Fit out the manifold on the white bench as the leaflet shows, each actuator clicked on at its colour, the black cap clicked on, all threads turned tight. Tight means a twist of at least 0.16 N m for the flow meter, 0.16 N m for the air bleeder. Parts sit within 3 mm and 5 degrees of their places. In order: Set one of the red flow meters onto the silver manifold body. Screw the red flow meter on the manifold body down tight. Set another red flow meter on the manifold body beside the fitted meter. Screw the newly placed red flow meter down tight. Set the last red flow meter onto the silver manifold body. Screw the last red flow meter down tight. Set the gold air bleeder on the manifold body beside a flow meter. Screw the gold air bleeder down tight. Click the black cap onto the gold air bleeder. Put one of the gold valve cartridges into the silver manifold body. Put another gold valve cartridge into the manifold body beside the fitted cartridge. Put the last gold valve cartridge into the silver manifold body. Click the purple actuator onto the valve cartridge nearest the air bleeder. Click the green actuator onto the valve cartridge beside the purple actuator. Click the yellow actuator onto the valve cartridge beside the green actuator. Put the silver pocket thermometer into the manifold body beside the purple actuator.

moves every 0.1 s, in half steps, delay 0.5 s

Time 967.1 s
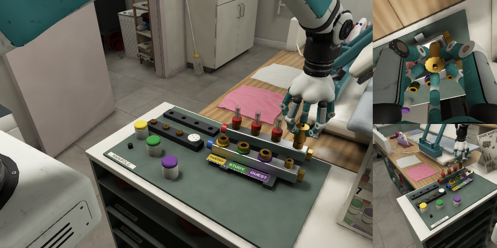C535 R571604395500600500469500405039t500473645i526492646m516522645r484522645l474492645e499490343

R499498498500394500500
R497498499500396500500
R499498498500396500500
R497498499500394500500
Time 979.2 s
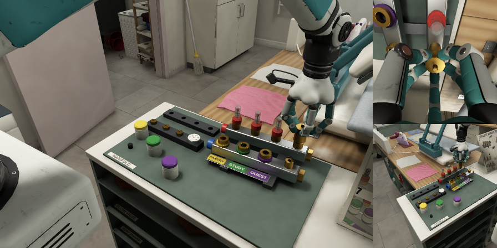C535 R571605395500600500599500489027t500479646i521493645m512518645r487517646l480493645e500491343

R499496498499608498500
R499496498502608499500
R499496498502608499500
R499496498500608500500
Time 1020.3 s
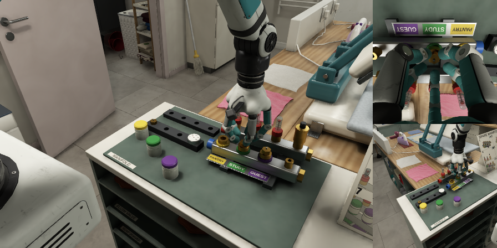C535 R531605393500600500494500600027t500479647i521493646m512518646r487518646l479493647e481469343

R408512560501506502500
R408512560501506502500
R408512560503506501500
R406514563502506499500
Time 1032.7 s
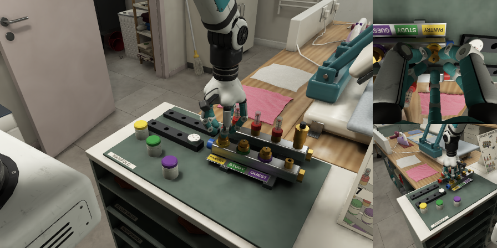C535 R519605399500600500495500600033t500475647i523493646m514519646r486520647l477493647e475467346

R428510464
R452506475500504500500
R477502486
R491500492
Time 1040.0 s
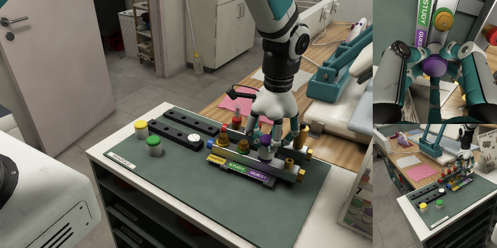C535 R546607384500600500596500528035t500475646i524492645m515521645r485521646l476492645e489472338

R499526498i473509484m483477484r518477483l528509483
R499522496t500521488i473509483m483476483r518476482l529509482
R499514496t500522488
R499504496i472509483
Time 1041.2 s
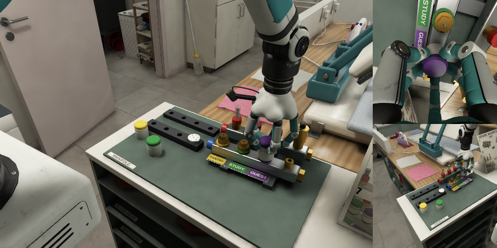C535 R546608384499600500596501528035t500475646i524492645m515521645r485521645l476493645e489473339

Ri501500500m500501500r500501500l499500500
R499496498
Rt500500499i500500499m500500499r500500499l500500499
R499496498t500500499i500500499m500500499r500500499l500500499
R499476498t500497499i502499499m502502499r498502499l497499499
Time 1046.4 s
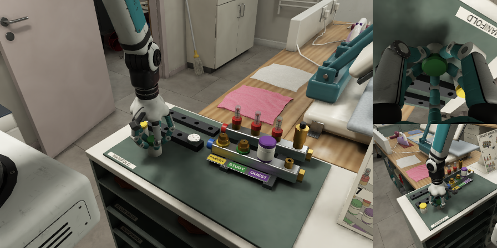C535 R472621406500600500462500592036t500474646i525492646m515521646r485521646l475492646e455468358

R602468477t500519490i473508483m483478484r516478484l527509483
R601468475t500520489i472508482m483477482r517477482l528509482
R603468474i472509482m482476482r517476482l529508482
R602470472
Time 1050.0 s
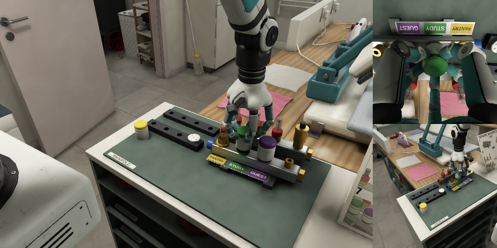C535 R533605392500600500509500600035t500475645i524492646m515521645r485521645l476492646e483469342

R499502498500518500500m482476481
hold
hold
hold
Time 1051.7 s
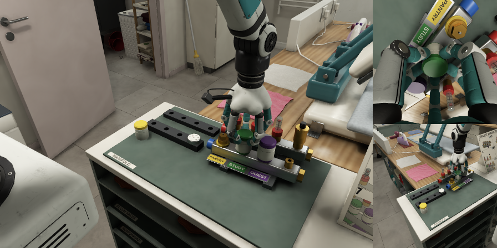C535 R533608392500600500576500565035t500475645i524492645m515520645r485520645l476492645e483471343

hold
R499492496t500513494i481506491m489484491r511485491l518506491
Rt500499500i499500500m500499500r500499500l501500500
R499494496i501500500m500500499r499500500l499500500
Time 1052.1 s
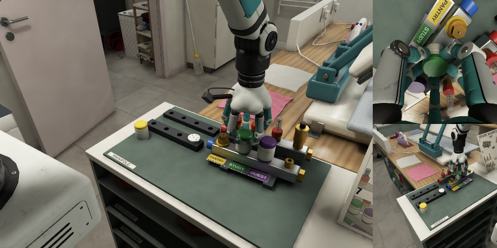C535 R533608392500600500576500565035t500475645i524493645m515521645r485521645l476492645e483470343

Rm500500499r500500499
R499498496t500500499i500500499m500500499r500500499l500500499
R499496498t500499499l500500499
R499480498t500497499i501499499m501501499r499501499l498499499
R496458499t500498500m500500499r499500499l499499500
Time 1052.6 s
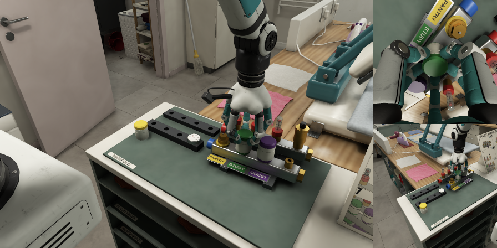C535 R533607392500600500576500565038t500473646i526492646m516522646r484522646l475492646e483470343

R479446507500492500500t500496501i505498500m502503500r497503500l495498501
R455450518500482500500t500496502m503504501r497504501
R430474532500470500500t500496501i505498501l495499501
R414498539500462500500t500497501r498503501
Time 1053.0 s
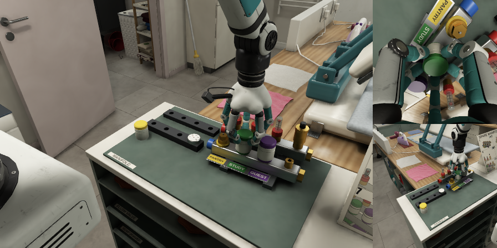C535 R533606392500600500576500565042t500472645i527492646m517524646r483523646l473492645e483469342

R406512542500458500500
R404514542500458500500
R406514542501458502500t500499500
R406512540501458502500
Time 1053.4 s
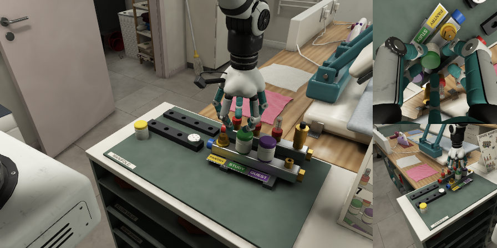C535 R527597395500600500570499572049t500468646i531490646m519526646r481526646l470490646e478464340

R406512540501458502500
R406512542500458500500
R408514541500458500500
R408512541501458502500
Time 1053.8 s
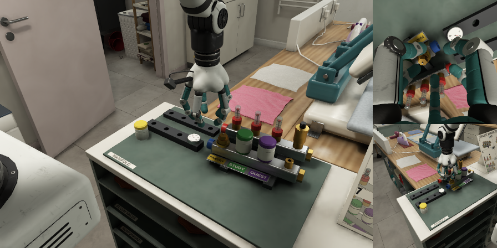C535 R505600405500600500541500591053t500466646i533490646m520527646r480528646l468490646e467462347

R408512541501458502500
R409512539501458502500
R418510534501458502500
R434508529503460501500
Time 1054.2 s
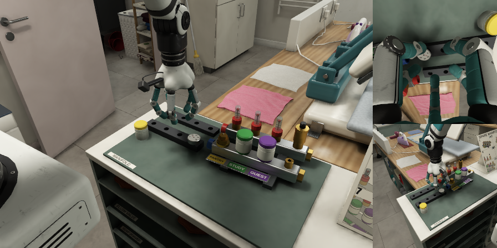C535 R484603415501600500511500599053t500465646i533490646m520528646r480528646l468490646e458464353

R457504517502468499500
R479502507500476500500
R494498500
R499498498501496502500
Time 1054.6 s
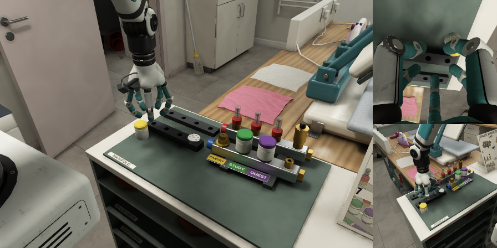C535 R467606423500600499483501599053t500465646i533490646m520528646r480528646l468490646e451466357

hold
hold
R499498498
hold
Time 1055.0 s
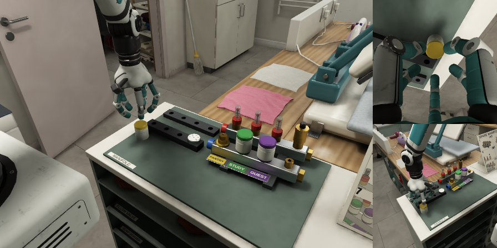C535 R459607427500600500462501593053t500465646i533490646m520528646r480528646l468490646e447468360

R501510497
R502530499
R503548501
R502554499
R501548497t500503500i497501500m499498500r502498500l503501500
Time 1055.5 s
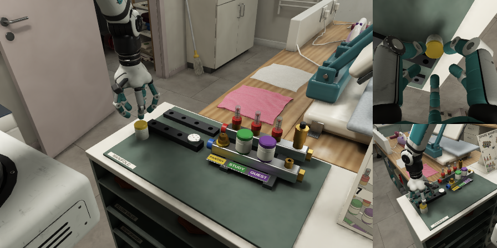C535 R459607427500600500462500592053t500465646i533490646m520528646r480528646l468490646e447468360

R501534496t500507500i494502500m497495500r504495500l506502500
R499518498t500510500i491503500m495493500r506493500
R499506498t500505500i495501500m498497500r502497500
Rt500504500i495501500m497497500r502496500l504501500
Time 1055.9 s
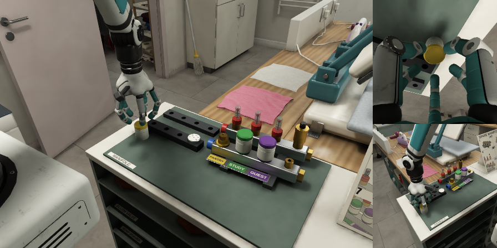C535 R459614427500600500462500592053t500465646i533490646m520528646r480528646l468490646e447471363

Rt500505498i494502498m496495498r504494498l507502498
Rt500516492i480506489m488483489r513482489l520506489
Rt500524486i469510479m481474480r519473479l531510479
Rt500522487i471509481m483476482r518475481l529509481
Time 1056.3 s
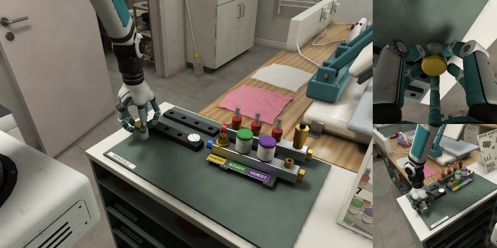C535 R459621427500600500462500592040t500473647i526492647m516522646r484523646l472491646e448477367

Rt500516492i479507488m487483489r513481488l521507488
Rt500515493i480506490m488484490r512482489l520506490
Ri480506489m487483489r512481488l520507489
Rl521507489
R503496497
Rm488484490r512482489l520507489
hold
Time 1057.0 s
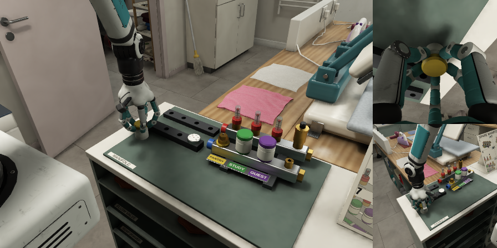C535 R459621427500600500462500592035t500475646i524493645m515520645r485522646l475492645e448477367

hold
R505472494
R512446492
R538436482
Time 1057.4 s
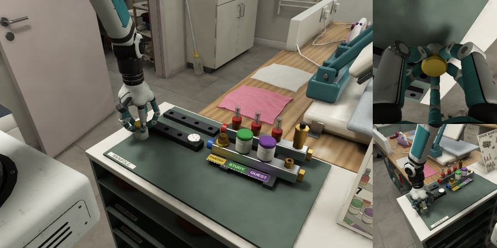C535 R459621427500600500462500592036t500474646i524492646m515520645r485521646l475492646e448477367

R565442467
R586452461t500518490i477507486m486481487r514479486l524508486
R595462456t500520489i474508484m484479485r515476484l526509484
R600468456t500521488i473509483m483478484r516475483l527509483
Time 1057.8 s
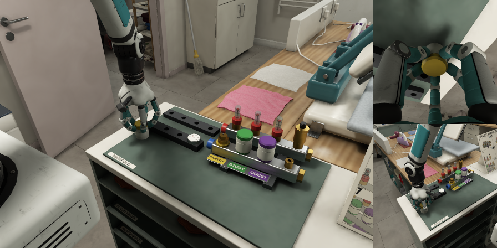C535 R460618427500600500462500592036t500474646i524492646m515520645r485522646l475492646e448473364

R601470454t500521488m483477483r516475482l528510482
R601468454i472509482
R598468453t500521488r517474481
R599468455
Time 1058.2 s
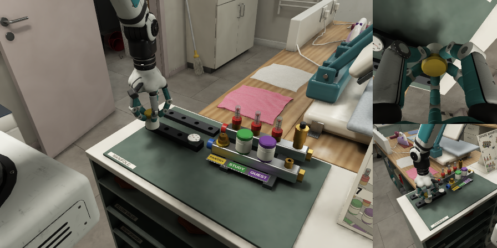C535 R474607420500600500462500592035t500474646i524492645m515520645r485521646l475492646e456466356

R597470455
R590472459
R577476465
R551484476
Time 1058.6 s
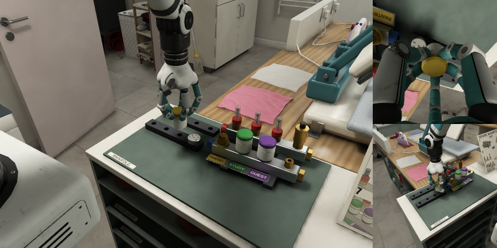C535 R496600411499600500462500592035t500475645i524493645m515520645r485521646l475492645e464463348

R525490486
R508494493
hold
hold
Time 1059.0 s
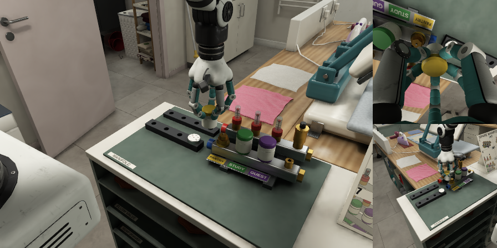C535 R516595403499600500462499592035t500475645i524493645m515520645r485521646l475492645e472462343

hold
hold
R499500498
R497500499
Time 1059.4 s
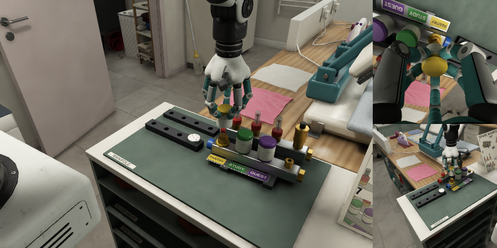C535 R521593400500600500462500592035t500475645i524493645m515520645r485521646l475492645e473462342

hold
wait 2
R501516496
R501534496t500522488i472508482m483476483r517473481l529510482
R501544497
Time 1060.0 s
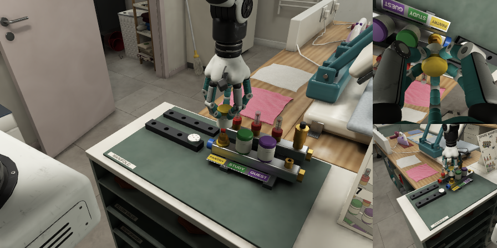C535 R521593400500600500462500592035t500475645i524493645m515520645r485521646l475492645e473462342

R499540498
R499530496
R499518496500506500500
R499510498502534499500
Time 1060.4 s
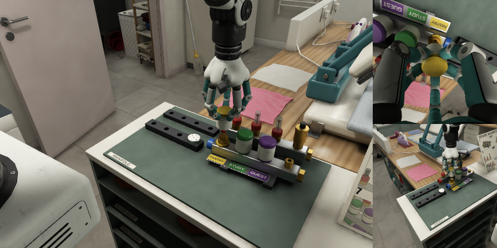C535 R521597400500600500462500592035t500475646i524493645m515520645r485521646l475492645e474464343

R499504498502566499500
R501502497500582500500
R501500497500584500500
R499500498500584500500
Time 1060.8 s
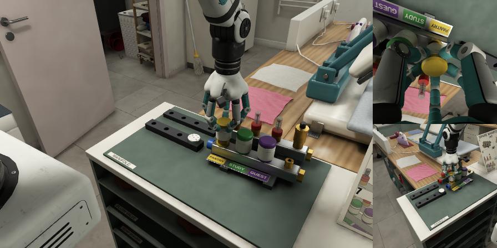C535 R521604400500600500463500593035t500475646i524492645m515520645r485521646l475492645e476467346

R499500496500586500500
R499500498500586500500
R501502497500578500500
R501502497500548500500
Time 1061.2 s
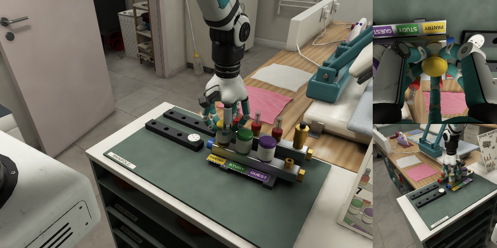C535 R521605400500600500517500599035t500475646i524492645m515520645r485521646l475492645e476468346

R499502496500518500500
hold
hold
hold
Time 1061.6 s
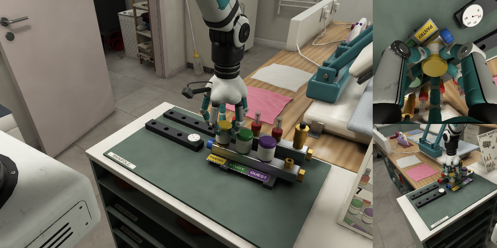C535 R521606400500600500570500571035t500475646i523492645m515520645r485521646l475492645e477468347

R501508497
R501518497i473508483m483477484r516473481l528511482
R501522497
R499526496
R501524496500500500500i471509482m482476482r518475482l529509482
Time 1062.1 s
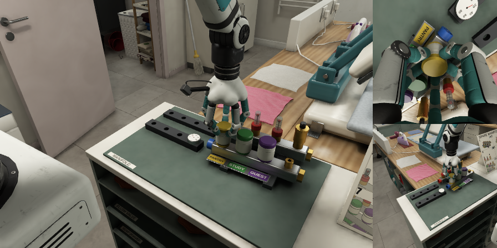C535 R521606400500600500576500565035t500475646i524492645m515520645r485521646l475492645e477469347

Ri471509481m482476481r518474481l530509481
R501514496t500522487m482475481
R501506496t500523487i470510480r518474480l530510481
R501498496
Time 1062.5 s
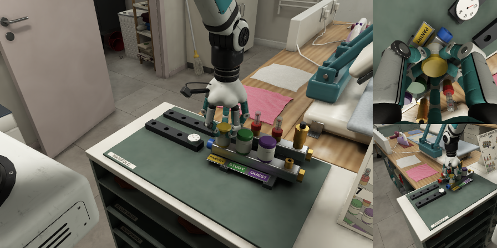C535 R521608400500600500576500565035t500475645i523492645m515520645r485521645l475492645e477470348

R501492496m481475480r518473480
R501490496
R501490496
hold
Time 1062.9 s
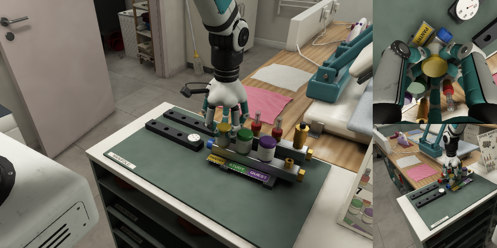C535 R521608400500600500576500565035t500475645i523492645m515520645r486521645l475492645e477470347

hold
Rt500512495i484505492m490486492r510485492l517505492
R501492496t500499500i499500500m500499500r500499500l501500500
R501494496i501500500m500501500r500501500l499500500
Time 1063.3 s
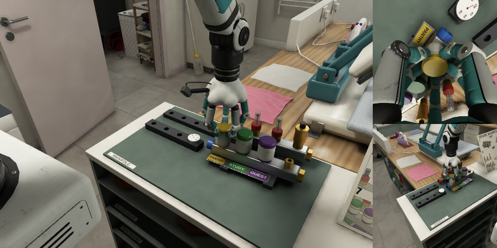C535 R521608400500600500576500565035t500475645i524493645m515520645r485522645l475492645e477469347

hold
R501498497t500500499m500500499r500500499l500500499
R501496497t500499499i500500499r499500499l499500499
R501476497t500497500i502499499m501501499r498501499l497499500
R497454499500498500500t500498500i500499499m500500499r499500499l499499500
R481446508500482500500t500498500i502499499m501502499r498502500l498499500
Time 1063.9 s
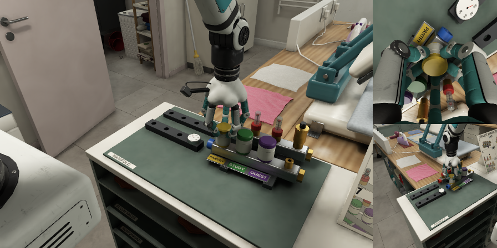C535 R521607400500600500576500565039t500473646i526492646m516522646r485523646l474492646e477469347

R464454520500460500500t500497501i503499501m501502501r498502501l498499501
R451476530500436500500i504499501m502503501r498502501l497499501
R446500534500416500500t500497501i503499501
R444516534500408500500m501502501r499501501
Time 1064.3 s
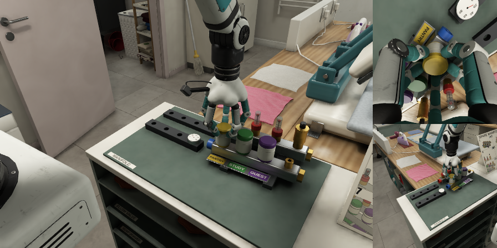C535 R521604400500600500576500565042t500471645i527492646m517523645r484524645l472491645e475466345

R446524529500408500500
R455542524501408502500r499501500l499500500
R466558517501410502500
R482554510500426500500
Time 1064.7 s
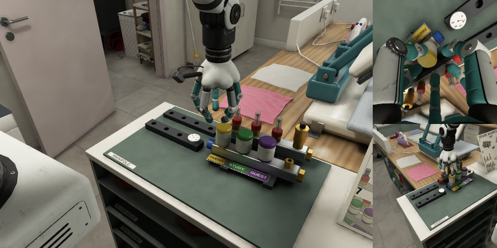C535 R513597405500600500548500588047t500468646i530491646m519525646r482526646l470490646e469463346

R494536502502446499500
R501516496502472499500
R501504496500490500500
hold
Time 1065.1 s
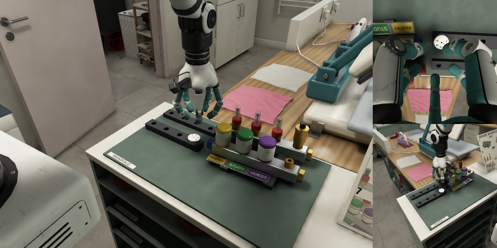C535 R502605411500600500482500598050t500467647i531490646m519527646r481527647l469490646e467468353

hold
R501518497
R501536496
R501546496
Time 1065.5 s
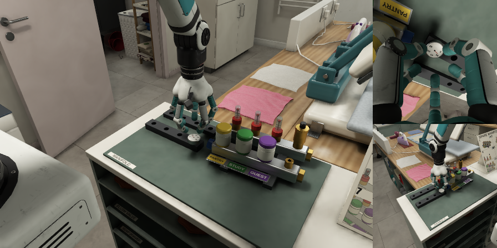C535 R501611412500600500451500587051t500467647i531490646m519527646r481527646l468490646e468471355

R501542497t500502500i499500500m499499500r500499500l501500500
R501532497t500505500i496501500m497496500r502496500l504501500
R499520498i493502500r504493500l508502500
R499510498t500505500i496501500m497496500r504495500l504501500
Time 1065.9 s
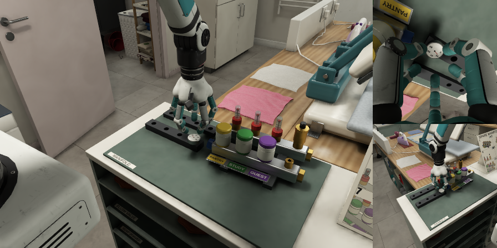C535 R501614412500600500450500587051t500467647i531490646m519527646r481527646l468490646e469473357

Rt500505500i496501500m497496500l504501500
Rt500505500i496501500m497496500r503497500l504501500
R501498496500504500500t500509496i488504495m492489494r508489494l513504494
R501498497500518500500t500517491i477507487m486480486r515479486l524508486
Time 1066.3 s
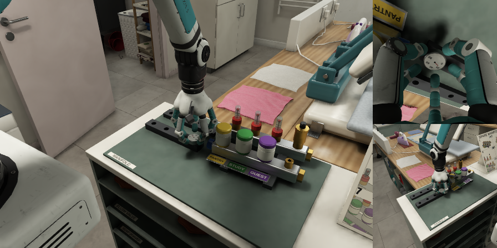C535 R501623412500600500450500587046t500470647i529491646m518525647r481525646l470490646e471478360

R501498497502534499500t500519489i474508484m484478483r516477483l526509483
R499498498502542499500t500517490i477507486m486481486r514480486l523508486
R499498496500540500500t500513494i483506491m489486491r511485491l518506491
R501498497501526502500t500504499i494502498m496495498r504495498l506502498
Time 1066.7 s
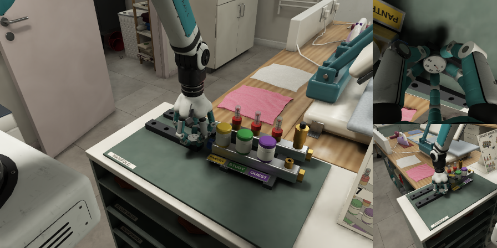C535 R501624412500600500450500587037t500474647i525492647m515521647r485522647l475492647e471478360

R501498497t500499500i501500500m500500501r500500501l500499500
Rm500501500r500501500l499500500
Rt500499499m500500499r500500499
Ri501500500m500500499r500500499l500500499
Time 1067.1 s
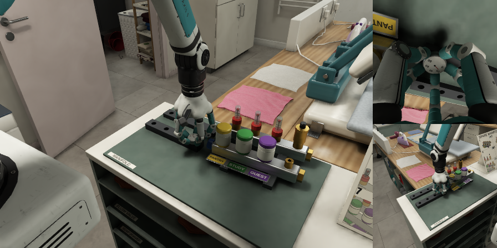C535 R501624412500600500473500596034t500475646i523492645m514520645r486520645l476493646e471478360

Rt500497500i502499500m502502499r498502499l498499499
Rt500496500i504499499m503503499r497503499l496499499
Ri503499500m502503500
Rr499502500l498499500
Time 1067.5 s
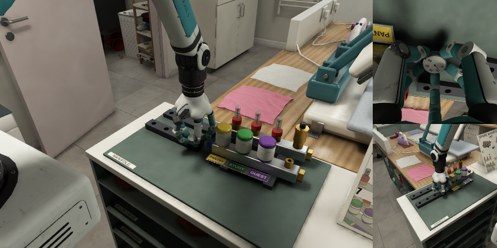C535 R501624412500600500481500598037t500473647i525492646m515521647r485522647l474492646e471478360

Rr499501501l499499501
Ri501499501m501501501
Rr499501501l499500501
hold
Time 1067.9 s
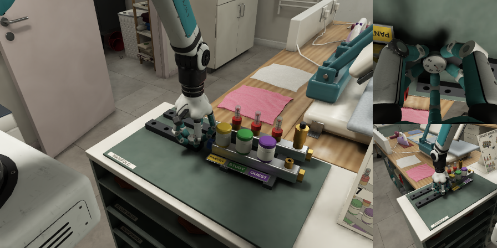C535 R501624412500600500480500598042t500470646i527491646m517523645r483523645l473491645e471478360

R501498497500496500500i501500500
R501498497500480500500
R499498498500462500500
R499498498500452500500
R499498498500454500500i498500500m499499500r501499500l501500500
R501498497500472500500t500504500i495501500m497496500r503497500l504501500
R501498497500490500500
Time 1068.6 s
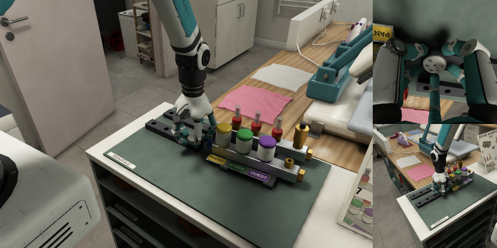C535 R501624412500600500478500597047t500469646i530490647m519525647r481526646l470490646e471478360

Ri495502500m497496500r503496500l504501500
Rt500504500i495502500m497496500r502496500l505501500
Rr502496500l504501500
Rt500499501i499501500m499499500r501499500l502501500
